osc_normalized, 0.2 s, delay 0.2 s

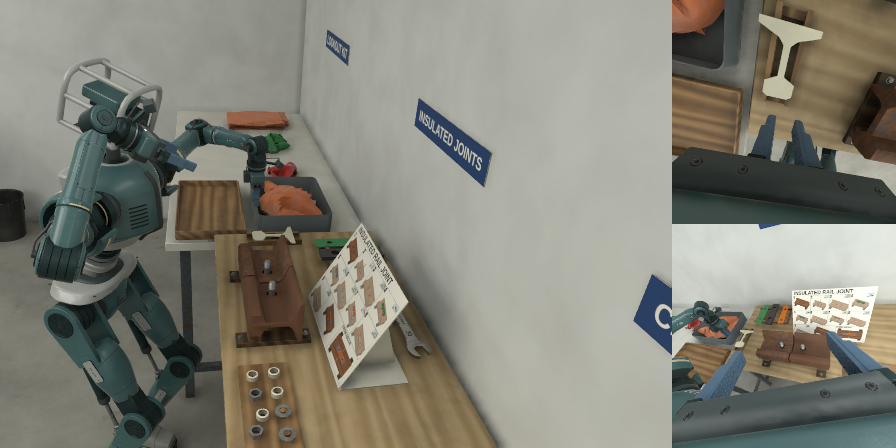R 308 -156 532, 59 64 -50, 72 -69 -3, 110. L 307 412 174, 0 0 -100, 42 -91 0, 23. Base. Camera 890 -1323 1018, -15 88 -45, 97 21 9

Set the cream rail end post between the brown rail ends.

[0.078, 0.117, -0.140, 0.054, 0.173, -0.061, -0.18, 0.143, 0.104, -0.173, 0.000, 0.000, 0.000, 0.58, 0.000, 0.000, 0.000]
